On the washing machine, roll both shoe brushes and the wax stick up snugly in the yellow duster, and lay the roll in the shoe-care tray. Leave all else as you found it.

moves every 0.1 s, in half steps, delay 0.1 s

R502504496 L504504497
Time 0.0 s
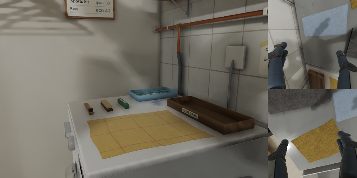C512 R546540278500600500599500513126t500425646i512574647m488574647e495460234 L580530326548588506413548488126t500575645i512426647m488426647e485467312

R497500501 B501502506
B498512520
B493526537
B486539549
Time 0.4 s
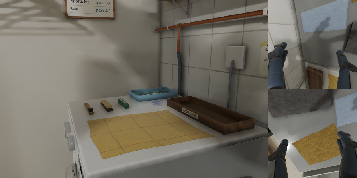C512 R543541289500600501598500519126t500425646i512574647m488574647e493460244 L575530338547588510414548484126t500575645i512426647m488426647e478468322

B482547555
B481547555
B483540547
B488527532
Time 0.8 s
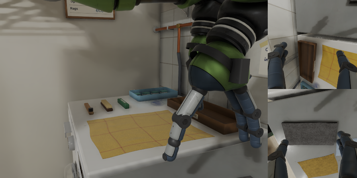C512 R523541330501600499594500534126t500425646i512574647m488574647e481461273 L547531384546588515418548470126t500575645i512426647m488426647e455469348

hold
hold
hold
hold
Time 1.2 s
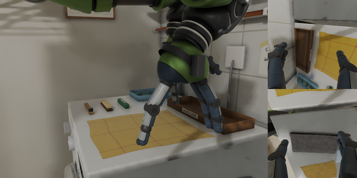C512 R521541331500600500593500536126t500425646i512574647m488574647e480460277 L544531385545588517418548469126t500575645i512426647m488426647e452468351

hold
hold
hold
hold
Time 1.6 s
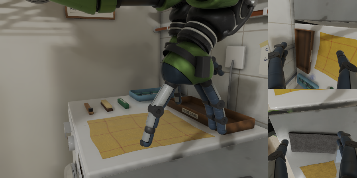C512 R520540333500600500593500536126t500425646i512574647m488574647e480461278 L542531388545588517418548468126t500575645i512426647m488426647e451468352

hold
hold
hold
hold
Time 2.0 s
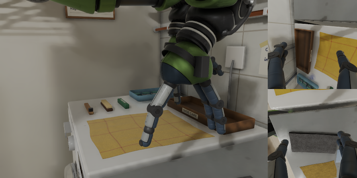C512 R521541332500600500593500536126t500425646i512574647m488574647e480460278 L544531386545588517418548469126t500575645i512426647m488426647e452468351

hold
R495498502503496499500t500501500i500499500m500499500 L495498506501496498500t500499500i500501500m500501500
R494500517513482495500t500509500i500491500m500491500 L496500531500480496500t500491500i500509500m500509500
R490504538525462490500t500512500i500488500m500488500 L497504565502458492500t500488500i500512500m500512500
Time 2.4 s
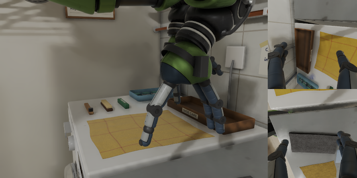C512 R520541333501600502592499538125t500428646i512570647m488570647e480461278 L543531388545587518419549466126t500572646i512429647m488429647e451468352

R484504559537442485500t500511499i500489499m500489499 L492506598500436487500t500489500i500511500m500511500
R475502573543426481500t500511499i500490499m500490499 L484508624499420484500t500489500i500511500m500511500
R466498579545412477500t500511500i500489500m500489500 L469510641494408479500t500489500i500511500m500511500
R454494580545400476500t500512500i500488500m500488500 L455512650493398479500t500489500i500511500m500511500
